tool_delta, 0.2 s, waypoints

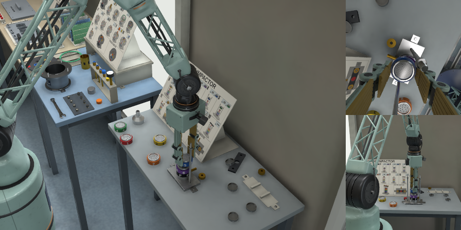R 46 1079 1155, 1 100 1, -70 1 -71, 55. Camera 2047, 0 61 79, 100 0 0

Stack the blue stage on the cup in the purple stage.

R498505505498500500494
